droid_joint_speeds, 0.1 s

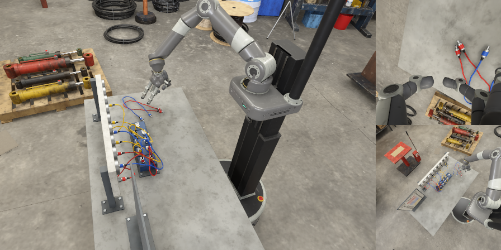R joints 64 57 27 97 -76 52 -33, 418 -450 968, -17 -22 -96, 91 34 -24, 18, tips 0 -22 158, 30 125 156, 0 19 160, -30 124 157. Torso joints 969. Base. Camera 835 868 1989, -32 -65 -69, -93 37 8

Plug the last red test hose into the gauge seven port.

[0.13, 0.21, 0.01, -0.26, -0.26, 0.19, -1.54, 0.88, 0.000, 0.000, 0.000, 0.000, 0.000, 0.000, 0.000, 0.000, 0.000, 0.000, 0.000, 0.000, -0.006, 0.000, 0.000, 0.00]
